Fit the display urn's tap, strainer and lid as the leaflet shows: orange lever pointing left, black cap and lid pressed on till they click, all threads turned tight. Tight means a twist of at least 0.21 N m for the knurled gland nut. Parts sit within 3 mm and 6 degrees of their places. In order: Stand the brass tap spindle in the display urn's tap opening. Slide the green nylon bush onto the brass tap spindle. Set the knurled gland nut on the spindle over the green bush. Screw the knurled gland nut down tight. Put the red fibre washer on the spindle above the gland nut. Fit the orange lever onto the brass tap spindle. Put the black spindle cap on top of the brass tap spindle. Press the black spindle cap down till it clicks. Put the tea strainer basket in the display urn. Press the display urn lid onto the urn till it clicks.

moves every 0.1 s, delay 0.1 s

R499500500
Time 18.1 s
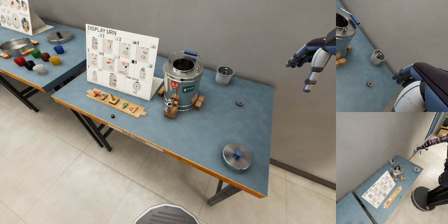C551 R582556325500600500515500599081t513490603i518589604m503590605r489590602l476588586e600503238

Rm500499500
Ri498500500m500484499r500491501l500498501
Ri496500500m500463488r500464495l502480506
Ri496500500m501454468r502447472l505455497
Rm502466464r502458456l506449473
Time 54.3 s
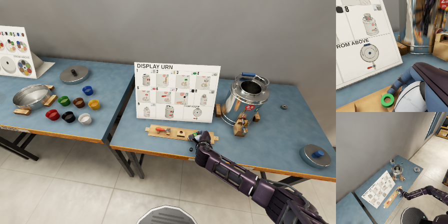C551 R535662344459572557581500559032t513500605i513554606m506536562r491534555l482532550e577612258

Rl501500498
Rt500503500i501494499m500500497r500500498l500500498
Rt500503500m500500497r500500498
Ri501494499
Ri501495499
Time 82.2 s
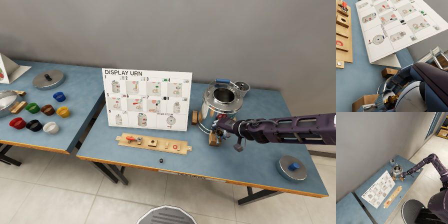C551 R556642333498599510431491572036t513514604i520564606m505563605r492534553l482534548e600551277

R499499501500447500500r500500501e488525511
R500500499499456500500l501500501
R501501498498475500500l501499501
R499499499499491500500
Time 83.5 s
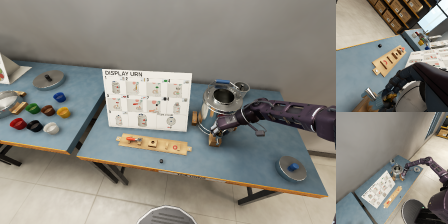C551 R557642333492600505400492500029t512517605i520559606m505559605r492534555l482533550e594560283

R498500499501503500500i500499500m500495500
R499499499500503500500m500494500
R500499499500511500500t501507499i499496499m500499499
R499500499500526500500t502514497i499492498m500496497r500500498l500501499
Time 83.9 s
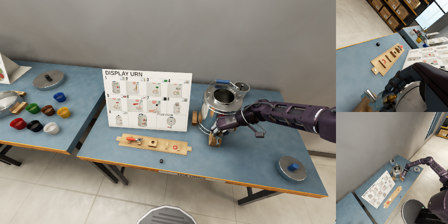C551 R557642333492599506400492504028t512515605i520557606m506556606r492534555l482533550e596560282

R499500499500540500500t502516497i499491498m499494497l500500498
R498499499500551500500t503514497i499492498r500500497
R497499499501557501500t503515497i499491498l501500498
R496498500501558501500t504517496i498491497m500493497r500500498l501501498
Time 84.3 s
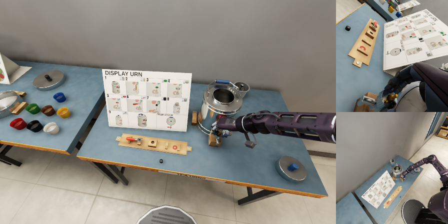C551 R556642333496600509419492559025t511517604i520556606m505555605r492534553l482533548e600555277

R497498500501559500500t504519495i498490497m500493497r500500498e493494509
R499499500500559499500r500500498l500500498e497517503
R500499499499559499500t505519496r500500498l500500498e499538498
R500499499499558500500m500494498r500500498
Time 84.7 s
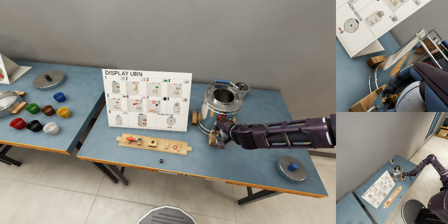C551 R556642333504599510489491599025t511517604i520555605m505554605r492534550l483533545e599552279

R499500499500559500500
R496501499500558500500r499501498l500501499e458502539
R497500500500554500500e443474550
R498499501500548499500e442466544
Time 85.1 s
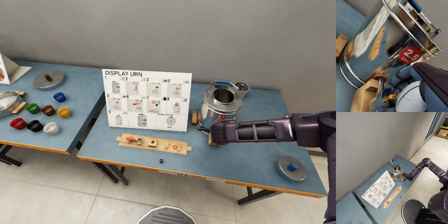C551 R556643333508600503564492576024t512518604i520556606m505555605r492535548l482534544e590563287

R499498501500535498500e457479527
R499499501500518499500
R499499501
R499499501500501500500
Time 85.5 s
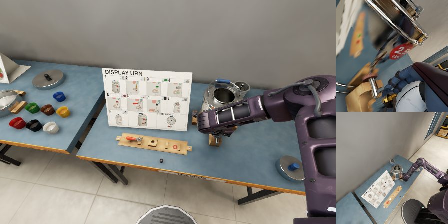C551 R557642332510599499589491545025t511518604i520556606m505555605r491535548l482535544e574553298

hold
Rt503514497i499492498m500495498r500501499l500500499
R498499501501498500500t501505499i500497499m500498499l500500499
R498499501501494500500t500499500i500501500m500501500r500499500l500500501
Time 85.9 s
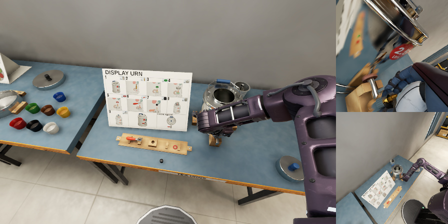C551 R557642332511599499589491544025t511518604i520556606m505555605r491535547l482535543e573553299

R498499501500481500500t500497500i500503500m500503500r500499501l500500501
R498499500500467499500t500496500i500505500m500505500e512489494
R499500498501453498500t501496500i500507500m500508500r500499502l500500501
R499500497503445498500t501498500m500506500r500499505l501498503
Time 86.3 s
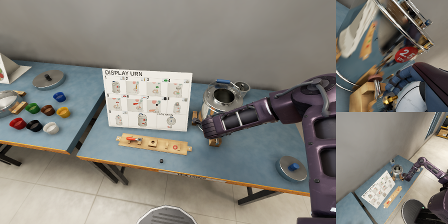C551 R557642333511599503570490571033t511514604i521560606m505559605r491534548l481535544e576552297

R499500497503441499500t501502500i499503500
R499500497502441500500l500500502
R500499499501441500500r500500502l500500501
R501499500499440499500r500500502l500500501
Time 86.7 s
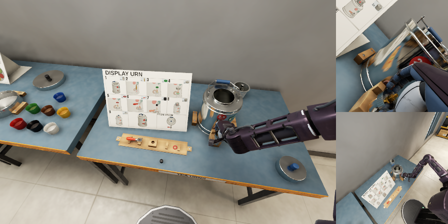C551 R556642333505599514497487599037t512514604i520564606m505564605r492533553l482533547e591549287

R500499500497440499500l500500501
R500500500497440498500r500500501l500500501e516515481
R501500500498440498500r500500501l500500501
R499497501500441500500l501500501
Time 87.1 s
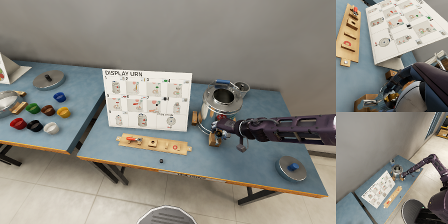C551 R556643333497599511423491564037t512515604i520564606m505564605r492533555l482533548e600552277

R500499500499448499500l501500501e486520514
R500500499499457500500
R500500498499474500500l500500501
hold
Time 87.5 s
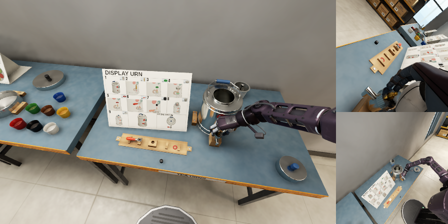C551 R557642333491599506400491501037t512515604i520564606m505564605r492533555l482533549e596559281

hold
hold
hold
R498499499499502500500t500505500i500494500m501495500
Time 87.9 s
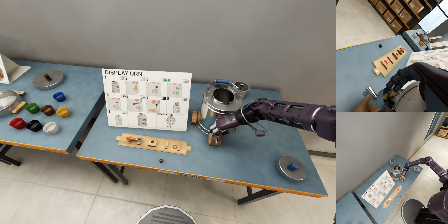C551 R557642333491599506400491497037t512515604i520564606m505564605r492533555l482533550e595560283

R498499499499503500500
R498499499499503500500t500505500i500494500m500495500
R498499499500503500500t500502500i500493500m500495500
R498499499500503500500t500499500i500499500m500495500
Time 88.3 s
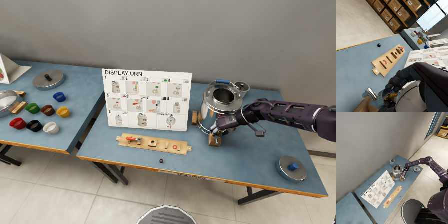C551 R556642332491600505400491501028t512518605i520559606m505559605r492533555l482533550e595560282

R499499499500506500500t501504499i500497499m500499499
R499500499500518500500t502512497i499494498m500497498r500501499l500500499
R499500499500533500500t502516497i499492498m500495498r500500497l500500498
R499499499500546499500l501500498
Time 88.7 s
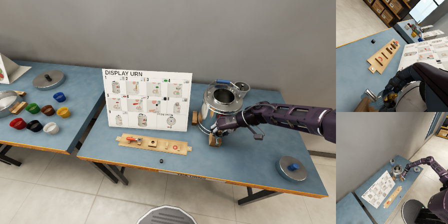C551 R556642332492600506402491519026t512519604i520557606m506557605r492534555l482533549e597559280

R498499499501554499500t502514497r500500498l501501498
R497499500501557500500t503515497i499491498m499494498r500500498l501501498
R497498501501559501500t503516496m499493498r500500498l500500498e496490506
R498499501501559500500t504519495i498490497m499492497r500500498l500500498e499511501
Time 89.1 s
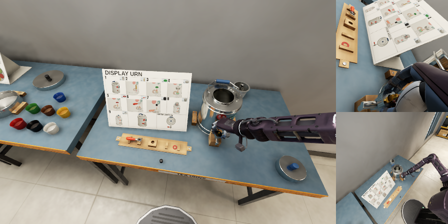C551 R556642333498600510441491581025t511519605i520556606m505557605r492534552l483534547e600550278

R499499500500559499500t505521494i498492497m500494497r500500498l500500498e499531499
R500500500499559499500m500494498r500500498
R500500500499559499500t504520495r500501498l500500498
R498500501499559499500e467517530
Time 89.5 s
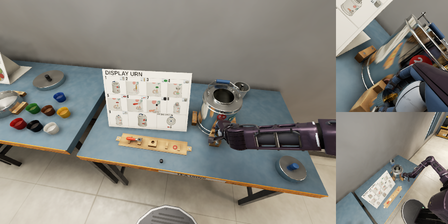C551 R556642333506600507519492598025t512520604i520557605m505557605r492533549l482534544e598558279

R497500500499558499500e449490545
R498499501500551499500e442473546
R499498501501543498500t503517495i499488497m500492497r500501499l500501500e450473534
R500498501501527499500
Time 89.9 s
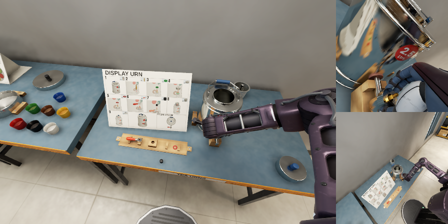C551 R557642332509600500581492558025t512520605i520558605m505558605r492534548l482534543e581557294

Re488496506
R500499500500502500500
R499499500
hold
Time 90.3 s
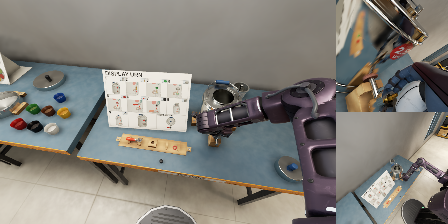C551 R557644332510600499590492544025t512519604i521557605m505557605r492535547l482535543e573555299

hold
hold
R498498501
hold
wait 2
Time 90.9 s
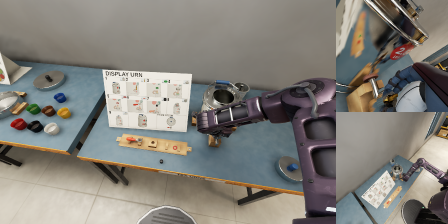C551 R557643333510600499589492544025t512519604i521556605m505557605r492535547l482535543e573555299

R499499500500498499500t503514496i498492498m500495498r500501499
R499498500500494499500t501505499i499497499m500498499r500501500
R499498500501482499500t500499500i500501500m500501500r500499500
R499499499501467499500t500497500i501503500m500503500r500499500
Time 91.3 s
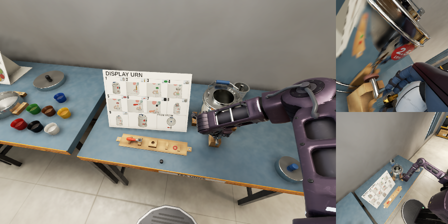C551 R557643333511599499587491549026t512518604i520557605m505557605r492536547l482535543e573555299

R499500498502453499500t500496500i501505500m500505500e532495482
R499500497502445499500i500506500m500506500r500499503l500500501e551508466
R499500497503441499500t500499500i499504500m500503500l500498504e560518452
R500500497503440500500r499501504l500499503e557518445
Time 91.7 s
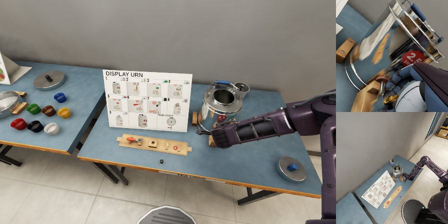C551 R556643333509599508538489592036t512514605i521563605m505563605r492534549l482535544e585554292

R500499498501440500500t501501500r500500505
R500499499499440500500l500500501
R499499501497440499500r500499503l500500501
R500499500497440499500
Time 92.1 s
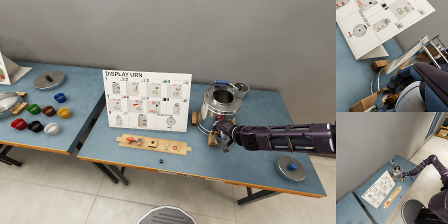C551 R556643333500599513457488590036t513515605i520564605m505563605r492534554l481533547e601556276

R500499500498440499500l501499503
R500499499499441499500e490515510
R501500499499448499500
R501500498499457499500
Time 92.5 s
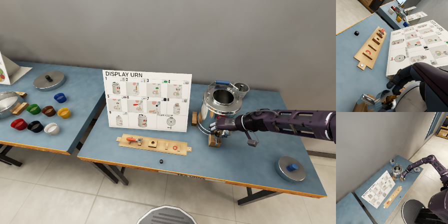C551 R556643333493599508405491529036t513514605i520564605m505563605r492534555l482532550e599556279

R499499499499474500500
R498499499499489500500
hold
hold
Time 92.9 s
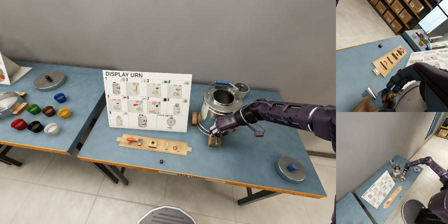C551 R556644333491600505400492498036t513515605i520564605m505563605r492534555l482532550e594561283

hold
hold
R499500499501501500500t499505500i500495500m500496500
R499501498501502500500
R499501498500503500500t500505500i500495500m500496500
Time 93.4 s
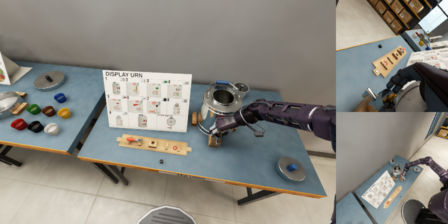C551 R556644333491600505400491498034t513516605i520562605m505562605r492534555l482532550e594561283

R499500498500503500500t501500500i500495500m500496500
R499499499500504500500t501500500i500495500m500496501
R499499499500506500500t501502500i500499500m501500500
R499500499500519500500t501511498i499497499m500498499r500500499l500501499
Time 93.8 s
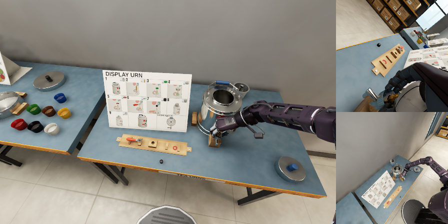C551 R556644332491599505400491503028t512517605i520557606m505558606r492534555l482532550e595560283

R499500499500533500500t502518496i499494498m500495497r500500498l500500498
R499499499501546500500t502520494i499491497m500492497r500500497l501500498
R497499500501554500500t503519495l501500498
R497498501501557501500i498490497m500491497r500500498l501500498
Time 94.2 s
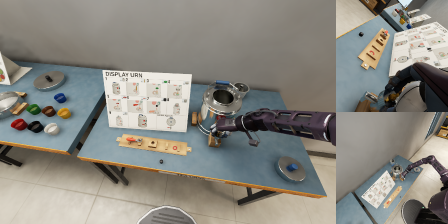C551 R556644332494600508410491542025t511520604i521557605m505558605r492534553l482533548e599557278

R497498502501559501500i498491498r500500498l500500498e498495503
R499498502500559500500t503519495m499491497r500500498l500500498e500514499
R499499500499558499500e500533496
R500499500499558499500t504520495r500500498l500501498
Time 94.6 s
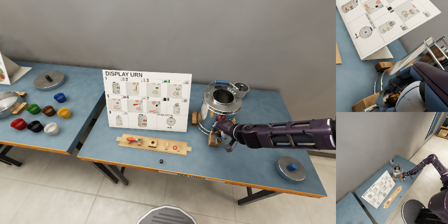C551 R556643333501599510469490595025t511519605i520556605m506557605r492533551l482533546e600554277

R500499500500558499500
R499500500500559499500e465513533
R497501500500557500500t502519495r500501499l500501499e447482550
R498499500500552499500e440465551
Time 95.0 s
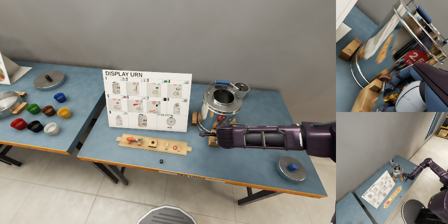C551 R556644332508600505548492587025t513520605i520557606m505558605r492533549l482534544e593565283

R500498500500544498500e447472537
R500498500500527499500e468485519
Rt502515496m500491497r500501499
R500499499500502500500t501512497i499492498m500493498
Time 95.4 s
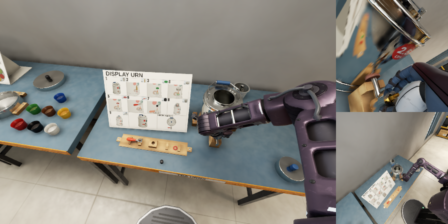C551 R557644332510600499589492545025t513520605i521557606m505559605r492534548l482535543e574555298

hold
Rr499501499
R499499500500499499500t500507499i499496499m500497499
R499499500500497499500t501500500i499500500m500499500r500499500
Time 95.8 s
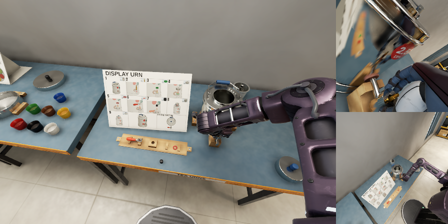C551 R557644332509600499590492544025t513520605i521557606m505558605r492535547l482535543e573555299

R499499499501488499500t500498500i500503500m500502500r501499501
R499499499501474499500t500497500i500505500m500505500
R499499499501460499500t500496500i500506500m500506500r500500502l500500501
R498500498502448499500m500503500l501498502
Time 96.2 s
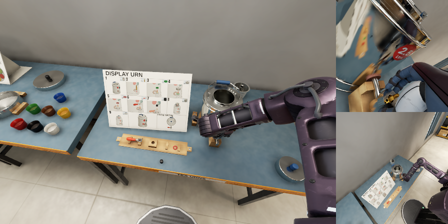C551 R557643332511599502580490559031t513517605i521560606m505561605r492535548l482535543e575553298

R498500497503442499500t500499500i499502500r499500504l500499504
R498500497503440499500r500499503l500499503
R499499498502441500500r500500502
R501499499500440500500t500501500r500500502l500500501
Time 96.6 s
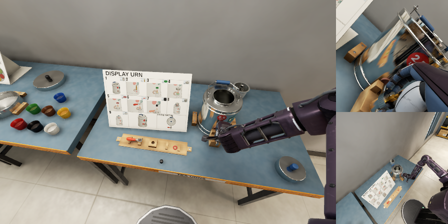C551 R556644333507599512517487598037t513514605i520564606m505564605r492534551l482533547e588550289

R501499500498440499500l500500501
R501499500497440498500r500500502l500500501
R501499500498440498500r500500502l500500501e509515489
R501499500499440499500l501500501e496518504
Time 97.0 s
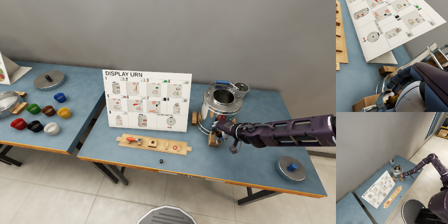C551 R555643333498599512439489579037t513514605i520564606m505564605r492534553l482533548e600551278

R496496503501442502500l501500501e489523511
R499499501500449500500l500500501e485525513
R501500499499465499500l500500501
R500500498499483500500
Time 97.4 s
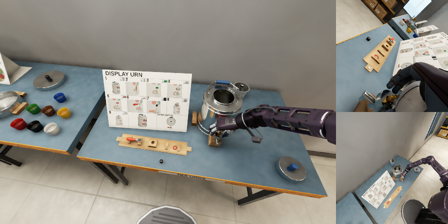C551 R556643333492599507401491513037t513514605i520564606m505564605r492534555l482533549e597560280

hold
R499499499
hold
Rt500506500i500494500m500495500
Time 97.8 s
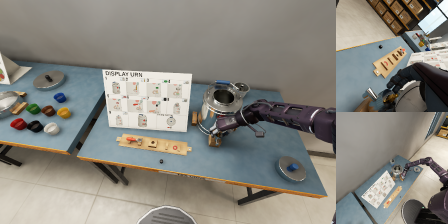C551 R556643332490599505400491498036t513515605i520564606m505564605r492534555l482533550e594562283

R499500499501502499500
R499499499501503499500t500501500i500494500m500495500
R498499499500503499500i500494500m500495500
R498499499500503499500i500498500m500495500
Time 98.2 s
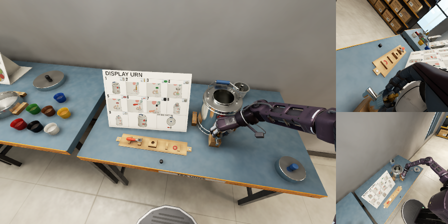C551 R556643332491599506400491500029t513517605i520559606m505559605r492534555l482533550e595561282

R499500499500503500500m500494500
R500500499500506500500t500504499i500497499m500499499
R499500499500518500500t501511498i499493498m500497498
R499499499500533500500t501517496i499490498m500493497r500500497l500500498
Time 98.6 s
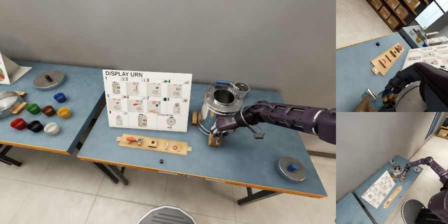C551 R556643332492599506400492505028t512516605i520557606m505556606r492534555l482533550e596561281

R499499499501547500500t502520495i499489497m500491497l501500498
R498499500501554500500t503514497i499492498m500494498
R497499500501557501500t504515496i498491497m500493497r500500498l501501498
R497498501501558501500t504517496m500492497r500500498l500500498e495489507
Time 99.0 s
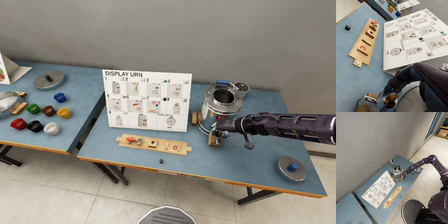C551 R556644333497599510420492559025t511518604i521555606m505556605r492534552l483533548e600554277

R498499500501559500500t504520495i498490497m500491496r500500498l500500498e499511501
R499499499500559499500m500492497r500500498l500500498e500532497
R500499499499559500500t505521495r500500498
R499499499499559500500t505520495m499492497r500500498l500501498
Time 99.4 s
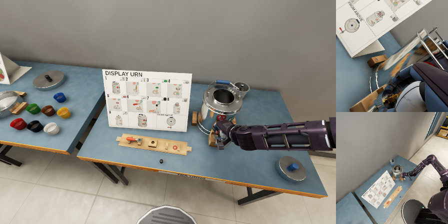C551 R556643333504599510489490599025t511517604i520555605m506555605r492534550l482533545e599557278

R497500499500557500500e468516529
R496501499500555500500e449488546
R498499500500550499500t503519495r500501499l500501499e440470549
R499498501500544498500e446473537
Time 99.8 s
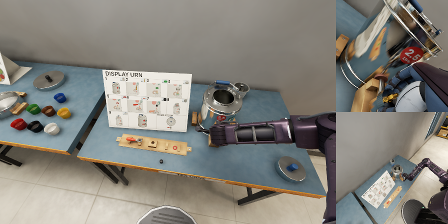C551 R556644332508600503564492577024t513519604i520556606m505555605r492534548l482534543e587562289

R499498501500528499500e468486519
R499499501501512500500
Rm500491496r499501499
hold
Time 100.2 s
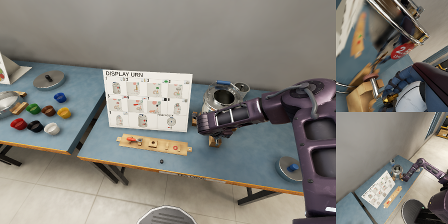C551 R557644332511599500589491544025t513518604i520556606m505555605r492535547l482535543e574555298

hold
R497499500500499500500t501511498i499494498m500495498
R498499500500495500500t500501500i500499500m500499500
R498499500500481499500t500498500i500502500m500502500
